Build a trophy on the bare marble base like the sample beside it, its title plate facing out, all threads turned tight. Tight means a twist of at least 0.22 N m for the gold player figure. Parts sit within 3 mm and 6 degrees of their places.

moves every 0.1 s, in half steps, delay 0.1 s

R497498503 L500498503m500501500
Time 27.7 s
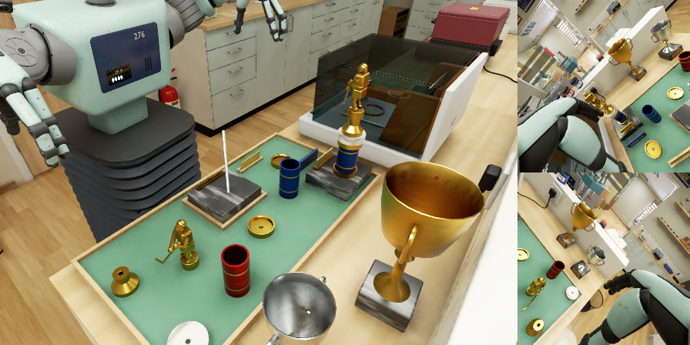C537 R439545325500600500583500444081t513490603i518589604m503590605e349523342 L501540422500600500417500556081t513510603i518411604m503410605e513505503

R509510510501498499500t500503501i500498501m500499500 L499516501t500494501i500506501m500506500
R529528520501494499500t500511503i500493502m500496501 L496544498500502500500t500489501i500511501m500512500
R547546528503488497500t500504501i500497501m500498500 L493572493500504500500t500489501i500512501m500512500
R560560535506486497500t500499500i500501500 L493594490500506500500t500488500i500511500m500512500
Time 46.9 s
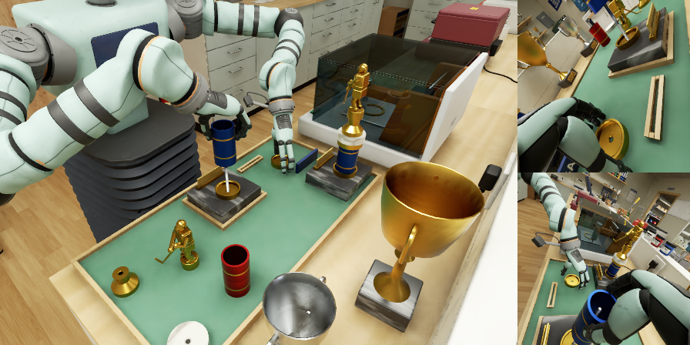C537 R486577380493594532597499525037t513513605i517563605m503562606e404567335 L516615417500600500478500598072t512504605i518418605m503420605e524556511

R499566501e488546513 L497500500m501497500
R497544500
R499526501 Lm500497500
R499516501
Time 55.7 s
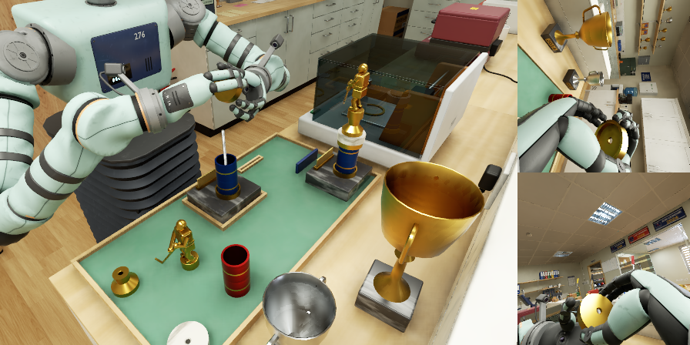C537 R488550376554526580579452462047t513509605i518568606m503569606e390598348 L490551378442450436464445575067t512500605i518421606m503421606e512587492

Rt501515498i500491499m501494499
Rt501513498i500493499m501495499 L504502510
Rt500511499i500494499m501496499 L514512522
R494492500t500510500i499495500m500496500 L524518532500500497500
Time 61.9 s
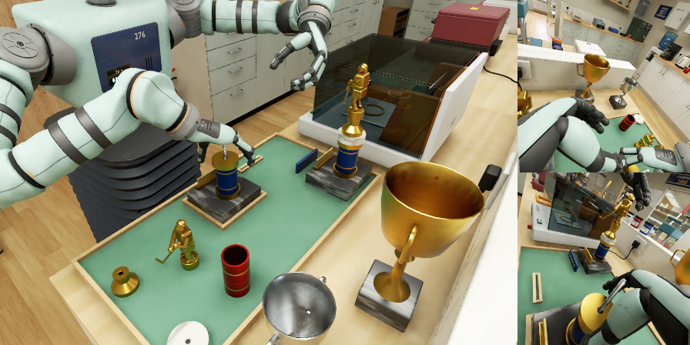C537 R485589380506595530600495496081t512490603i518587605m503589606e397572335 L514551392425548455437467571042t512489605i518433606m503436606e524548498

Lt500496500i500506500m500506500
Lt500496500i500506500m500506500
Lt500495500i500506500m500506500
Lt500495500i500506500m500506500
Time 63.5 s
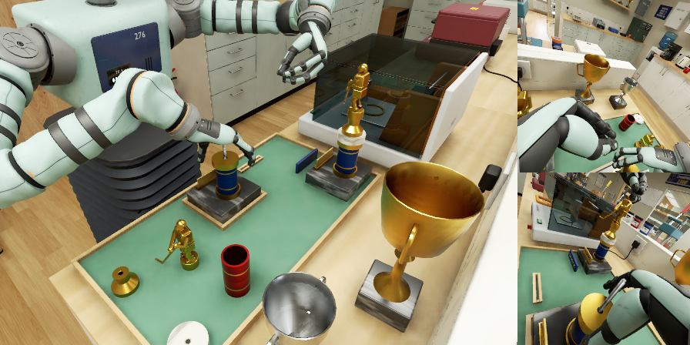C537 R485589380506595530600495496081t512490603i518589604m503589605e397572335 L514551392425548455437467571000t513468604i518458605m503458605e524548498

R498482480 Lt500495498i499503499m500502499
R492476464500504500500 Lt502483492i498512495m501506497
R484476450501514499500e471488491 Lt501489496i499508497m501504499
R475484439501522499500e457490491 Lt501497499i501503499m500501500
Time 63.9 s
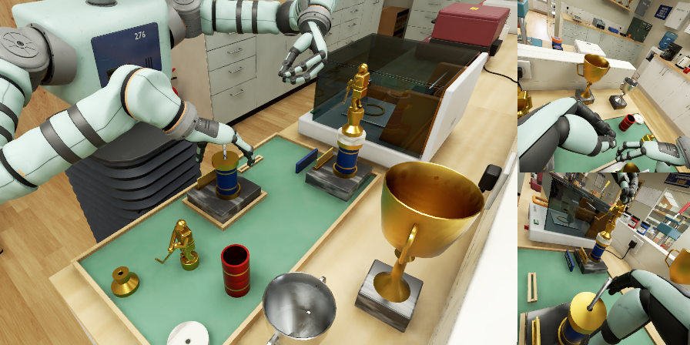C537 R485586376506595530600495495081t512490603i518589604m503590605e395570334 L514551392425548455437467571000t512465604i516458605m503459604e524548498

R467496433500530500500e445490493 Lt501498499
R464504433500534500500 Lt501498499
R466508432500534500500
R468510432500534500500
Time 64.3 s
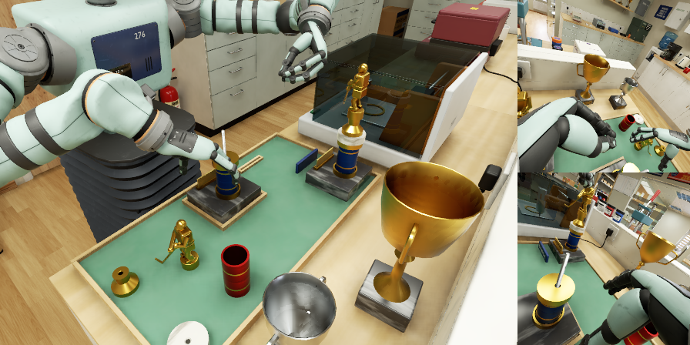C537 R479585361513595529596495474081t512490603i518589604m503590605e383567332 L514550392425548455437467571000t512466604i518458605m503460605e524548498

R473508430500534500500
R476508428500534500500
R480508427499534499500
R483510427499534499500
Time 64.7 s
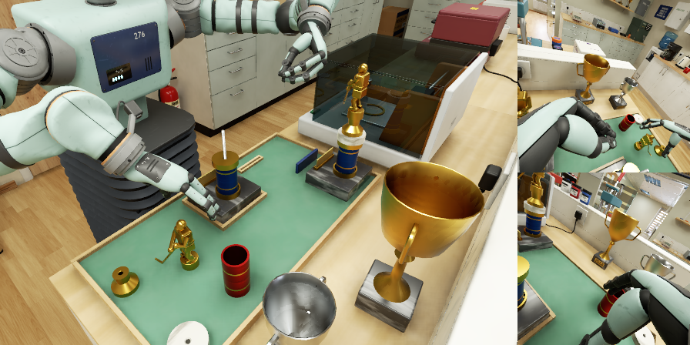C537 R473588345520594526586495450081t512490603i518589604m503590605e372564332 L514551392425548455437467571000t512466604i518458605m503460605e524548498

R487512428500536500500
R494514427500536500500e501514501
R500518428500534500500
R502524431500534500500
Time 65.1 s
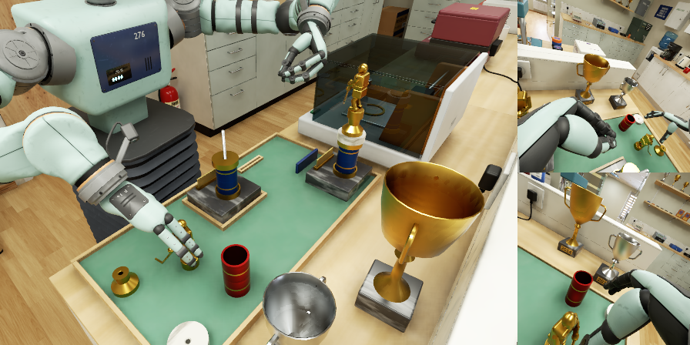C537 R470591327527594520570495429081t512490603i518589604m503590605e368564332 L514551392425548455437467571000t512466604i518458605m503460605e524548498

R508530434499534499500
R513536440497534500500
R517542447499534501500
R519546456500534500500
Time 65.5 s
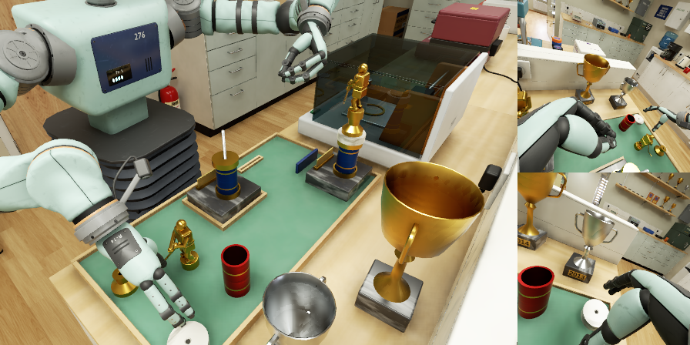C537 R472598312532594513549495413081t512490603i518589604m503590605e372569333 L514551392425548455437467571000t512466604i518458605m503460605e524548498

R519546464499530499500
R515532478499520499500
R506514495
hold
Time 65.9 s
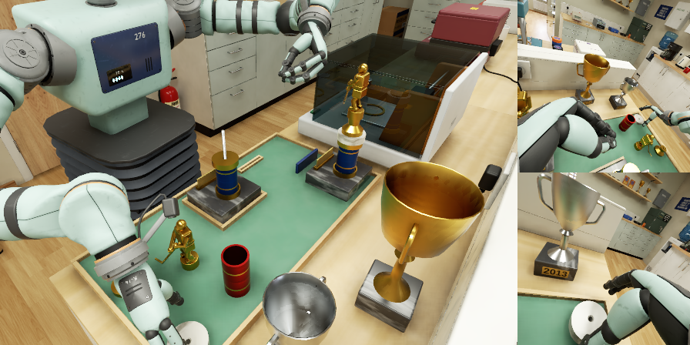C537 R476608303534594506530496405081t512490603i518589604m503590605e380576334 L514551392425548455437467571000t512466604i518458605m503460605e524548498

hold
R500496503
R500506503t500505501i500495501m500495500
R500526506499496499500t500511501i500489501m500489500
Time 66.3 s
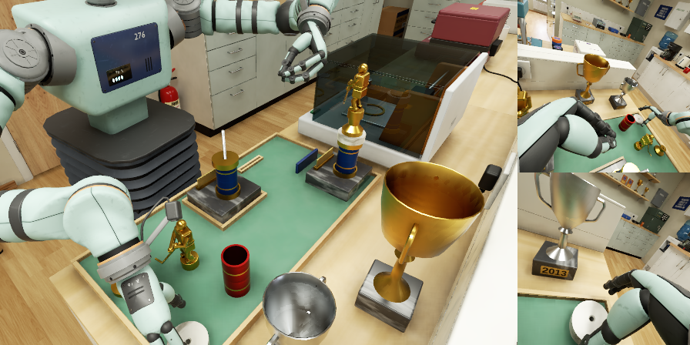C537 R476609303534594506529495404081t512490603i518589604m503590605e380576335 L514550392425548455437467571000t512466604i518458605m503460605e524548498

R498530504499494499500t500513501i500488501m500489500
R498516504t500513500i500489500m500489500
R498506504t500511500i500490500m500488500
R500500503t500505500i500498500m500498500
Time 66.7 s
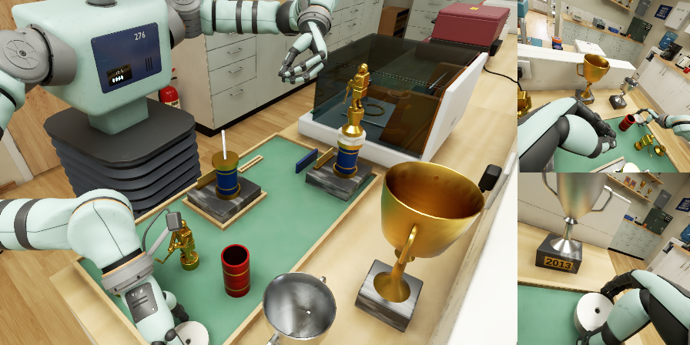C537 R476614303534594506532495405062t513503605i518576606m503578605e379579336 L514551392425548455437467571000t512466604i518458605m503460605e524548498

Rt501519498i499489499m500493499
Rt502534493i499479497m500490498
R499496501t504541488i499472494m500485497
Rt504538489i499473495m501487498
Rt503536489m501486497
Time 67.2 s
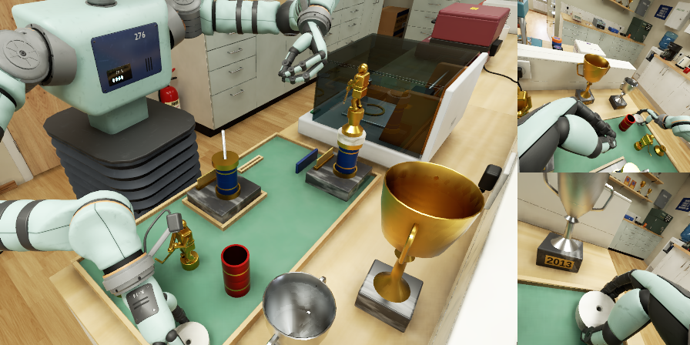C537 R476615303534594506532495405049t512510604i518572605m503572605e379579336 L514551392425548455437467571000t512466604i518458605m503460605e524548498

Rt503531492i499478496m501488498
Rt502524496i500483498m500491499
R498484504500498500500t501515498i500488499m500494499
R500464506500496500500t500511499i500492500m500496500
R502442520500488500500t500508500i499494500m501497500
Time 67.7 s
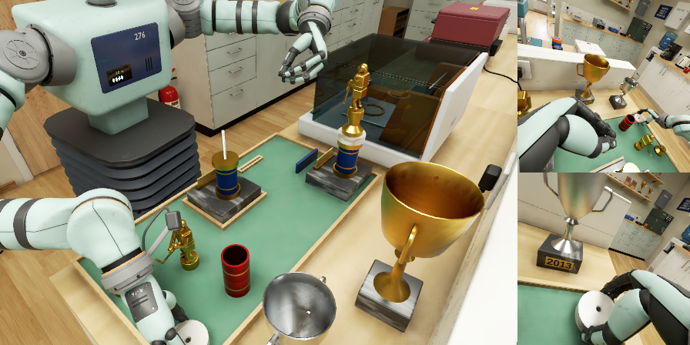C537 R476613303534594507533495406050t513508605i518571605m503571605e379578336 L514551392425548455437467571000t512466604i518458605m503460605e524548498

R504424547500476500500t500507500i499495500m501498500
R508416568500468500500t501512499i499492499m501496499
R508418578500464500500t502520497i500487499m500494499
R510422583500464500500t503532493i499479497m500490498
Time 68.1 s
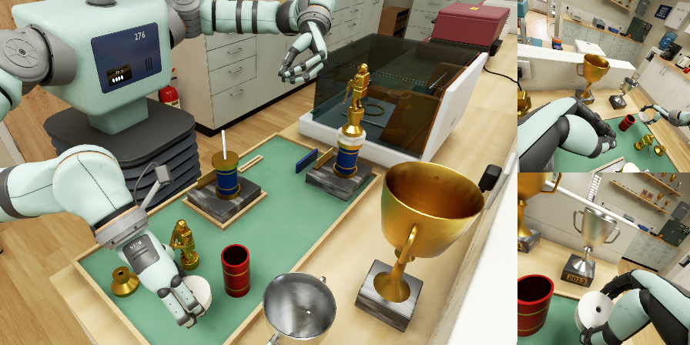C537 R478597314532594513550495413051t512507605i518571605m503571605e378572333 L514550392425548455437467571000t512466604i518458605m503460605e524548498

R509424586500464500500t503536491i499476496m500488498
R509426588500464500500t503534492i499477496
R511430590501462501500t503530493i499480497m501490498
R511432590501462501500t502525495i499483498m501492499 Li500502499
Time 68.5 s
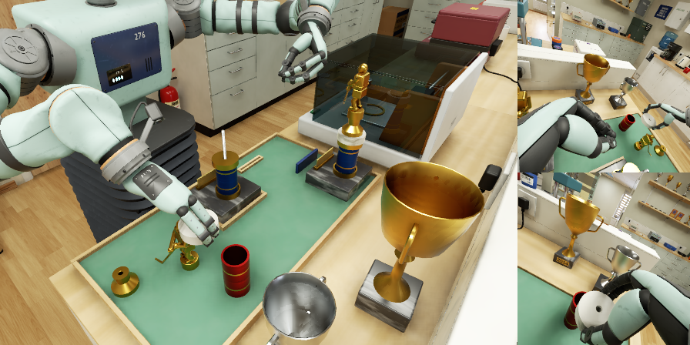C537 R480582333528594520571494430049t512509605i518571605m503571605e379564331 L514551392425548455437467571000t512466604i518458605m503460605e524548498

R510434593500464500500t502519497i500487499m501494499
R510440595500464500500t501514499i500490500m500496500
R513444598501464499500t501511499i500492500m500497500
R514452603503464500500t501509500i499493500
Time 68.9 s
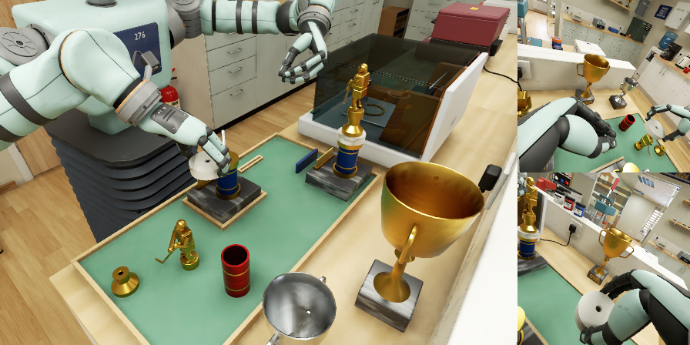C537 R482569353521594526587494452051t512508605i518571606m503571605e386558330 L514551392425548455437467571000t512466604i518458605m503460605e524548498

R512466607501464501500t501511499i499492499
R511484600500466500500t501518498i499488499m501494499e558510510
R509506586501470499500t502527495i499482498m501491499
R505514560501478499500t503533493i499479497m501489498
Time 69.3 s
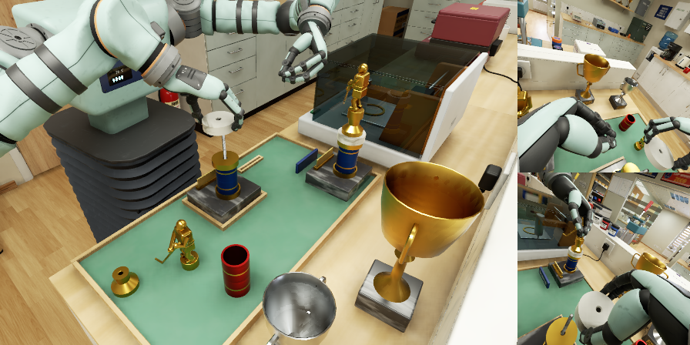C537 R485564375513594531597495476051t512508605i518571605m503571605e398556331 L514550392425548455437467571000t512466604i518458605m503460605e524548498

R500506527t503531493m500490498
R498498507t503529494i499481497m500491498
R499496501t502525496i499483498m500492499 Li499503499
Rt502521497i500486499m501494499
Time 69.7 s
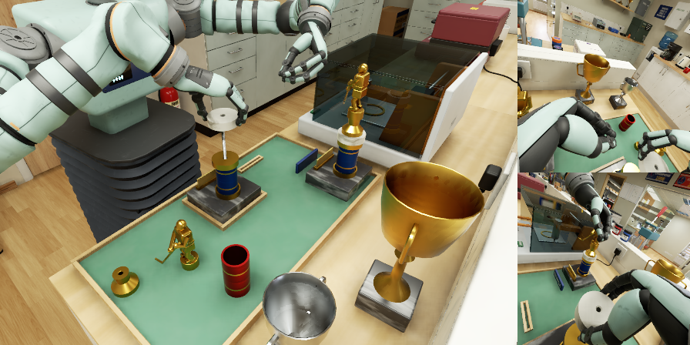C537 R485566380511594532598495482050t513508605i518571605m503571605e402559333 L514551392425548455437467571000t512466604i518458605m503460605e524548498

R497498500499500501500t501515498i500490499m501496499 Lt501496499
R497502500496500504500t501512499i500492500m501497500
R497508500494500503500t501511499i499493499
R497514500496500501500t501513499i499491500 Lt501497499i500503499
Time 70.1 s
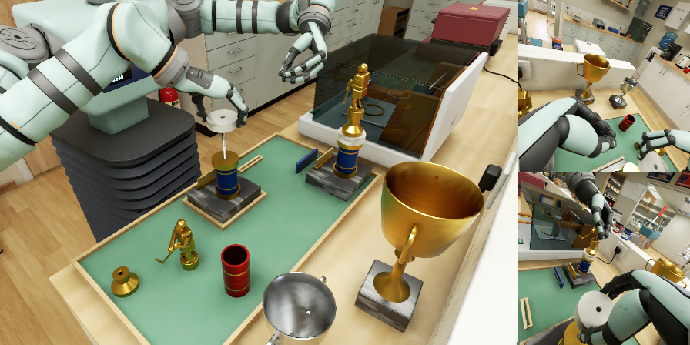C537 R485567380509595530598496482051t512508604i518571606m503571605e402558333 L514551392425548455437467571000t512465604i517458605m503460605e524548498

R497528500t501519498i499487499m500494499
R497548503t502524496i499484498m500492498
R497560503t502526496i499483498
R499562501
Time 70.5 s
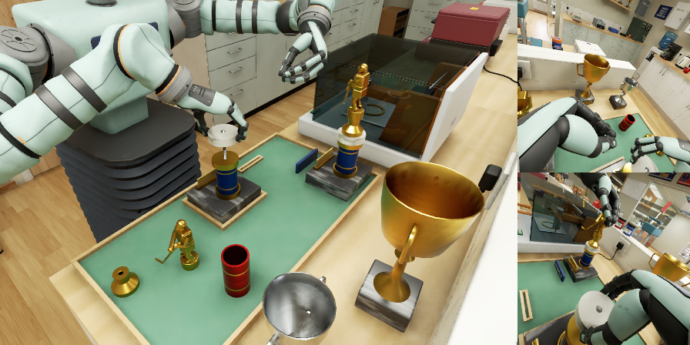C537 R485576380509595529598496482050t512508604i518571605m503571605e401562333 L514551392425548455437467571000t513466604i518458605m503460605e524548498

R499548501t502524496e492542509
R497524503t502523496i500485498m501493499e498528507
R497508503t502521497i500486499m501494500
R499500501t501520497
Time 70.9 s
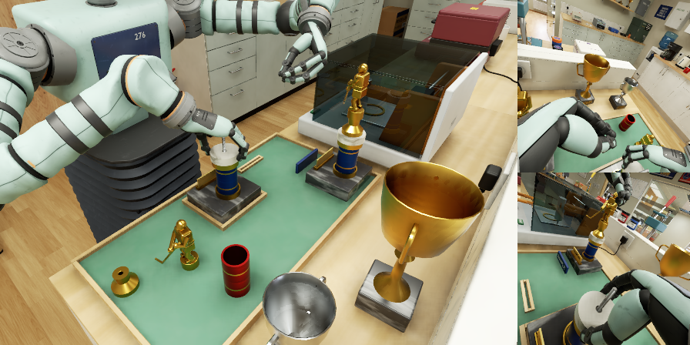C537 R485585380509595529598496482050t513508605i518571605m503571605e398571335 L514551392425548455437467571000t513466604i518458605m503460605e524548498

Rt501519498i499487499
Rm500494499
hold
Rt501510500i499494500m500497500
Rt500501500i501500500m501500500
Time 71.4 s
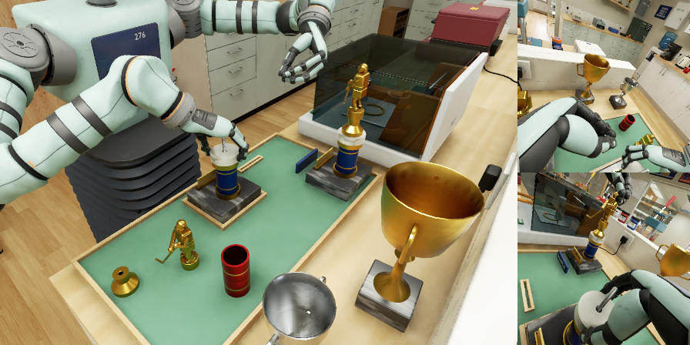C537 R485585380509595529598496482050t513508605i518571606m503571605e398571335 L514551392425548455437467571000t513466604i518458605m503460605e524548498

Rt500499500i500501500m500501500
Rt500499500i500502500m500502500
Rt500498500i500502500m500502500
Rt500498500i500503500m500503500
Rt500491500i500508500m500508500 Lt500497499
Ri500508500m500508500
Ri499505500
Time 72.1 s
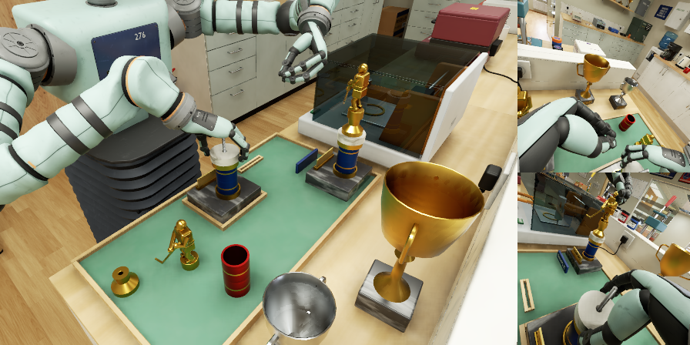C537 R485585380509595529598496482060t513503605i519576606m504576606e398571335 L514551392425548455437467571000t512466604i518458605m503460605e524548498

hold
hold
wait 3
R496494493
R494490478
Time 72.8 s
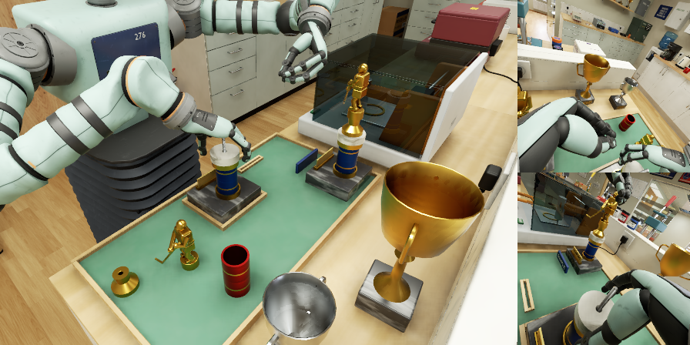C537 R485585380509595529598496482072t513496605i518581606m504582606e398571335 L514551392425548455437467571000t512466604i518458605m503460605e524548498

R485486462499500501500
R473486449496498501500
R453494448493494501500
R432508454490492501500
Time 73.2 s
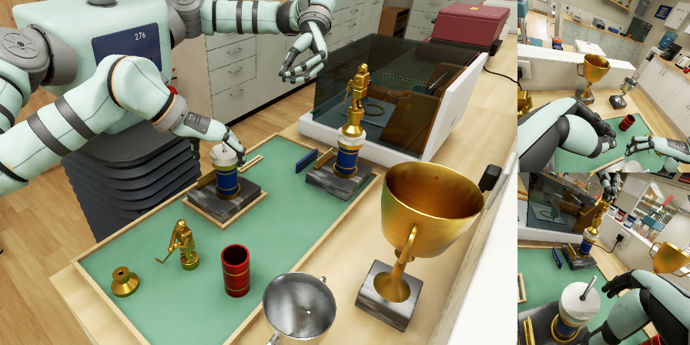C537 R482583372508596528598496483072t513497605i518581606m504582606e392568333 L514551392425548455437467571000t512466604i518458605m503460605e524548498

R419516457489492502500e411494499
R416520457487492504500e408492505
R419522452487490504500e410486511
R427524445487490504500e414486515
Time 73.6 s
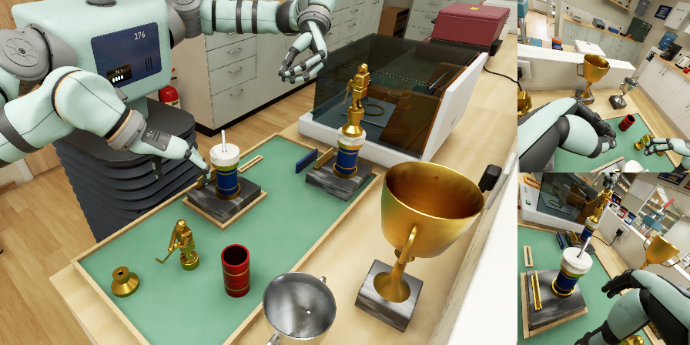C537 R465587361506598520599496489072t513497605i518581606m504582606e372566332 L514550392425548455437467571000t512466604i518458605m503460605e524548498

R436526437487492504500e427486517
R443530430487492504500e439496519
R452534425486492505500e457508517
R463538423486492505500
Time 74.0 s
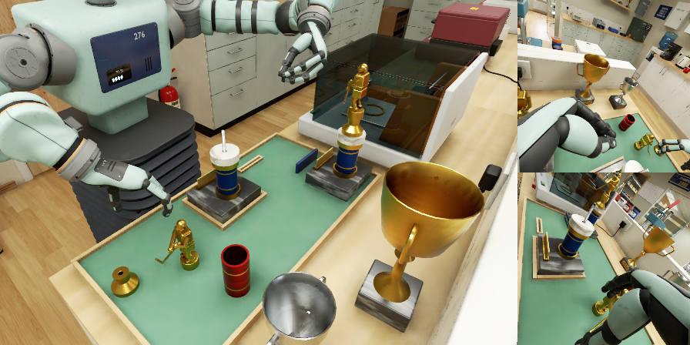C537 R451593346503599511600497497072t513497605i518581606m504582606e354564336 L514551392425548455437467571000t512466604i518458605m503460605e524548498

R479540428487492504500
R491538439489492502500
R497526460
R498510486496498501500
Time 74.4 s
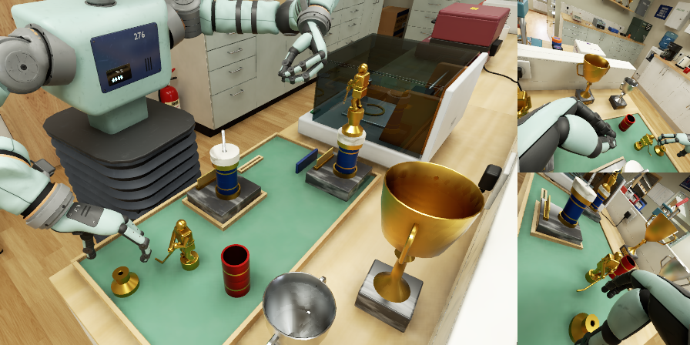C537 R445602330501600502600499504072t513497605i518581606m504582606e351568339 L514551392425548455437467571000t512466604i518458605m503460605e524548498

hold
hold
R500496503
R500508503500502500500t500505500i500496500m500495500
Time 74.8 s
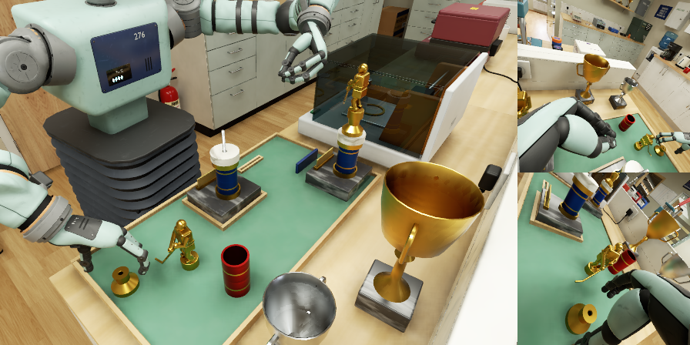C537 R445604328500600500600500505072t513497605i518581606m504582606e351569339 L514550392425548455437467571000t512466604i518458605m503460605e524548498

R500528503500504500500t500510500i500490500m500489500
R500532503t500511500i500490500m500489500
R500518503t500510500i500490500m500488500
Rt500510500i500490500m500488500 Lt501497499
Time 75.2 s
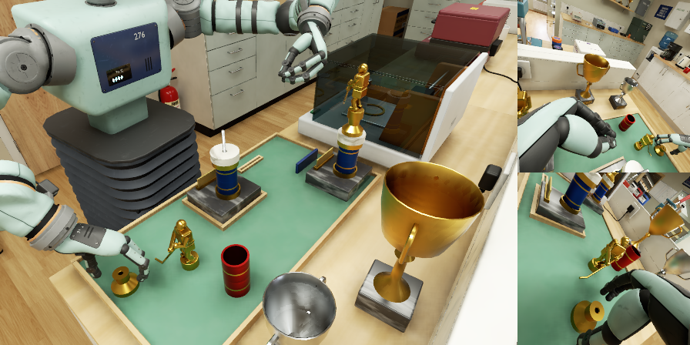C537 R445609328500600500600500503056t513505605i518573606m504573606e351572340 L514551392425548455437467571000t512466604i518458605m503460605e524548498

Rt500510500i500490500m500487500 Lt501496499
R499498501t500509500i500488500m500487500
Rt500510500i500493500m500494500
Rt500509500i500493500m500495500 Lt501497499
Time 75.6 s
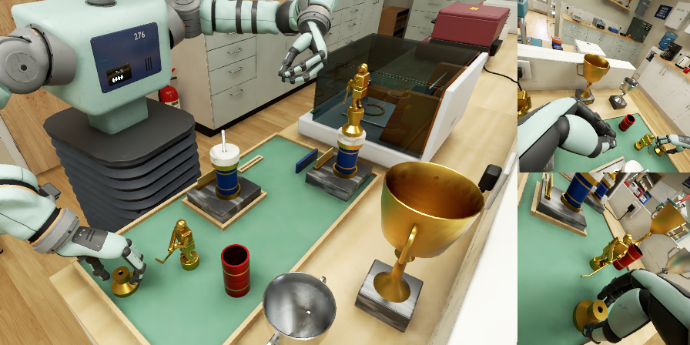C537 R445610328500600500600500503032t513516605i518561606m504558606e351573340 L514550392425548455437467571000t512465604i518458605m503460605e524548498

Rt500504499i500495499m500497499
Rt501516495i500486496m500493497
R498496504t502519493i500484495m500490497
Ri499486496
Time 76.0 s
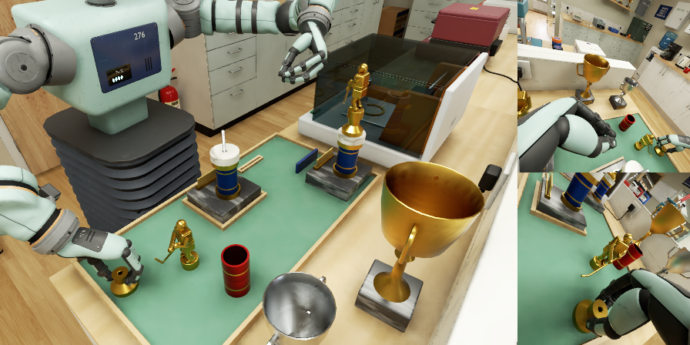C537 R445610328500600500600500503018t513523604i518554605m504553605e351573340 L514551392425548455437467571000t512466604i518458605m503460605e524548498

Rt504517494m500494498
Rm500496498
Rt504516495i499486495
Rt502516495m501497499
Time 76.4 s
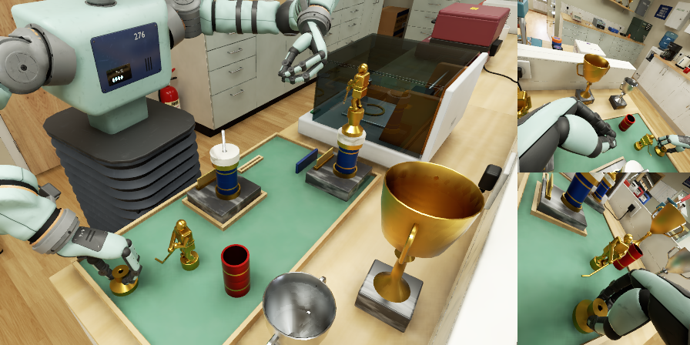C537 R445610328500600500600500503015t514525604i517554606m503550604e351573340 L514551392425548455437467571000t512466604i518458605m503460605e524548498

Rt500516495m501498499
Rt499516494
hold
hold
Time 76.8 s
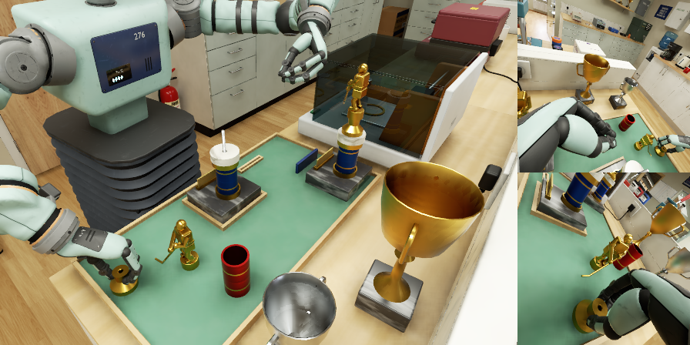C537 R445610328500600500600500503015t514524604i517554606m504550605e351573340 L514551392425548455437467571000t512466604i518458605m503460605e524548498

hold
hold
R501476504
R505452509e509480489 Lt500497499
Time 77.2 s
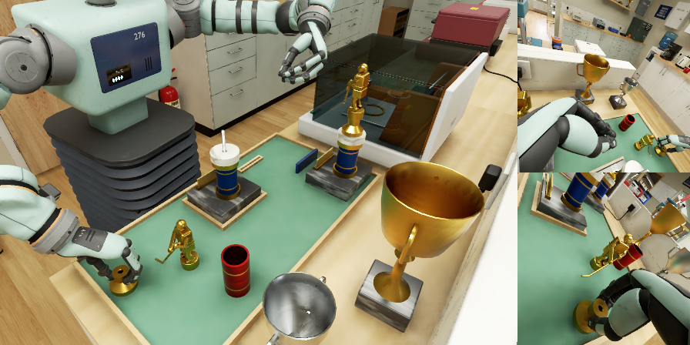C537 R445610328500600500600500503015t512525603i518554606m504551605e351573340 L514551392425548455437467571000t512466604i518458605m503460605e524548498

R521434532e522472483
R538422555500498500500e538466477
R547420565500496500500
R550424568
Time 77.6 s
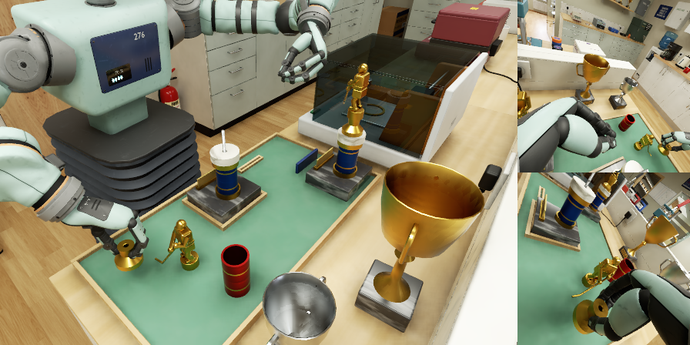C537 R450597334500600500600500503015t512525603i518554606m504551605e355566336 L514550392425548455437467571000t512466604i518458605m503460605e524548498

R550424568500498500500
R550424568500496500500
R549424569501496499500
R550424571501496499500e590476489
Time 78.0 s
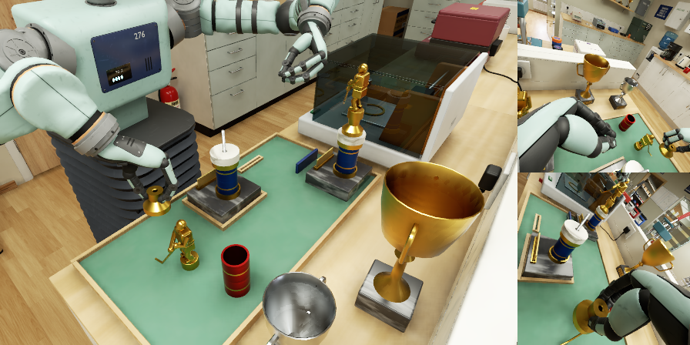C537 R461581348499600499600501505015t512525603i518554606m504551605e370558331 L514551392425548455437467571000t512466604i518458605m503460605e524548498

R551426572e597476494
R553430574500496497500
R557438575500496497500
R557448575
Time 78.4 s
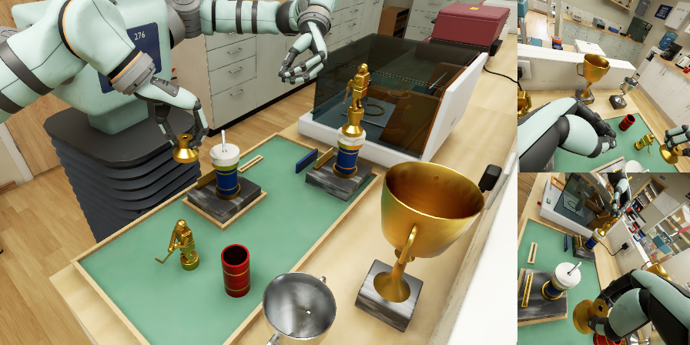C537 R473566364500600500600500508015t512525603i518554606m504551605e390551330 L514551392425548455437467571000t512466604i518458605m503460605e524549498

R550476571500498500500
R539502559500496500500
R522508534
hold
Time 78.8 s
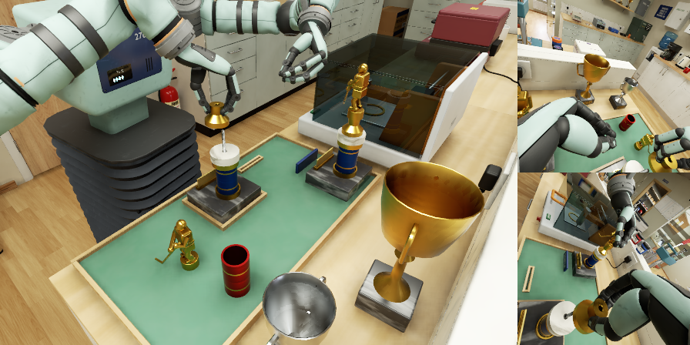C537 R484561379499600499599501510015t512525603i518554606m504551605e409546334 L514551392425548455437467571000t512466604i518458605m503460605e524548498

hold
hold
hold
hold
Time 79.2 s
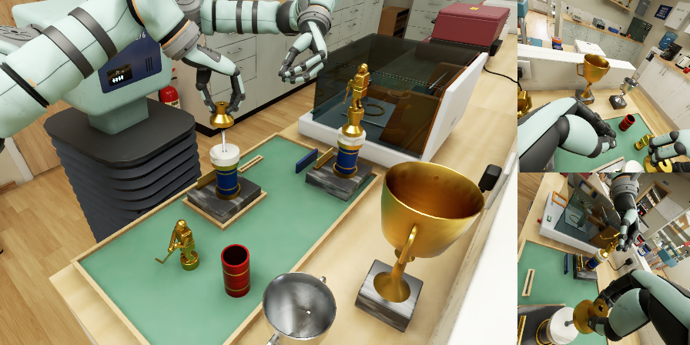C537 R485561380499600500599501510015t512525603i518554606m504551605e410546334 L514550392425548455437467571000t512466604i518458605m503460605e524548498

R497500500505500493500
R494504500508500488500e486536496
R494510500505500490500
R496518498503500495500
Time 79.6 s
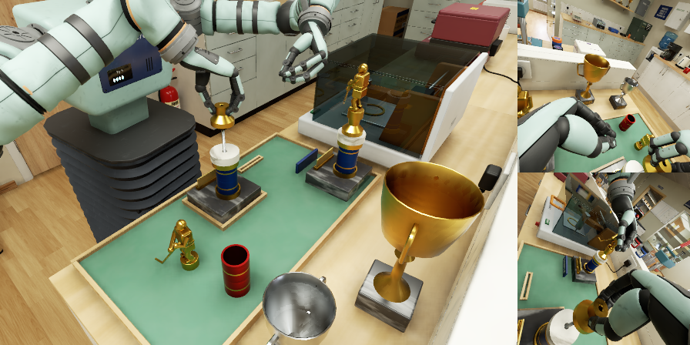C537 R485562380504600503599496510015t512525603i518554606m504551605e408550334 L514551392425548455437467571000t512466604i518458605m503460605e524548498

R497530500
R499540501
R500546503
R500548503 Lt501497499
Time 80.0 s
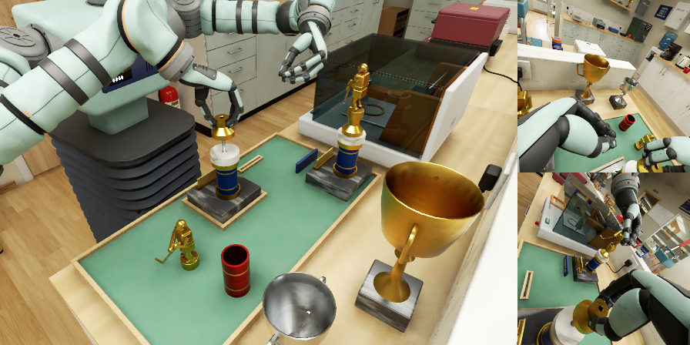C537 R485569380506600504599493510015t512525603i518554606m504551605e405556333 L514551392425548455437467571000t512466604i518458605m503460605e524548498

R497534503
R497516503
R499504501
hold
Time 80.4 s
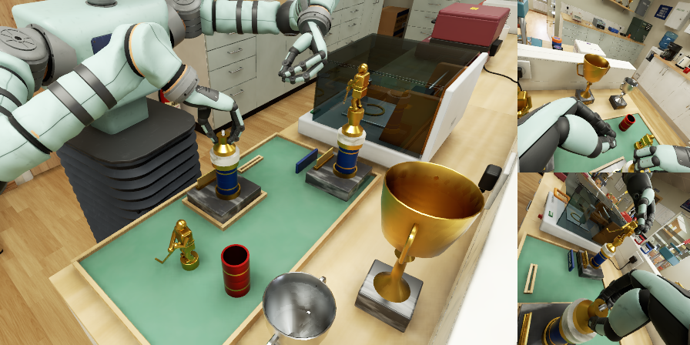C537 R485577380506600504599493510015t512524603i518554605m504551605e404561334 L514551392425548455437467571000t512466604i518458605m503460605e524548498

hold
Rt502508498i500493498m500498499
Rt500501500i500499500m500499500
Rt500499500i500501500m500501500
Rt500499500i500502500m500502500
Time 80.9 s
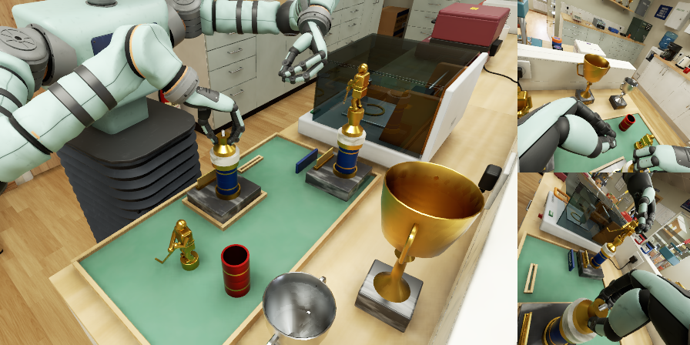C537 R485577380506600504599493510017t512523604i518555606m503551605e404562334 L514551392425548455437467571000t512466604i518458605m503460605e524548498

Rt500498500i500502500m500503500
Rt500497500i500503500m500503500
Rt500491500i500508499m500511500
Rt501486500i500513499m500516500
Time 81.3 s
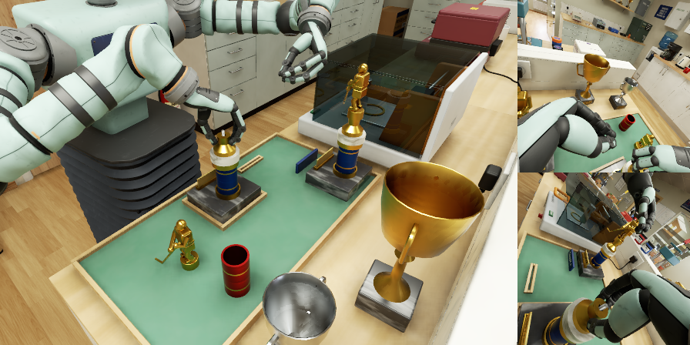C537 R485577380506600504599493510022t512521604i518557606m503554605e404562334 L514551392425548455437467571000t512466604i518458605m503460605e524548498

Rt501486501i500514500m500516501
Rt501491501i500509500m500510500
Rm500505500
hold
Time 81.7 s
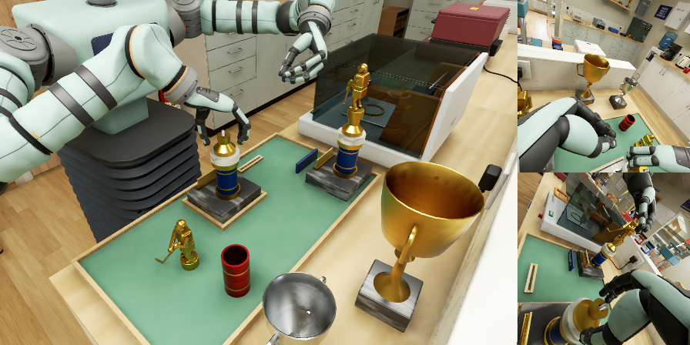C537 R485577380506600504599493510052t513506605i518572605m503571605e404562334 L514551392425548455437467571000t512466604i518458605m503460605e524548498

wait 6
R499490496
R499480484
R493478466500494500500
R488482444499482501500e471506494
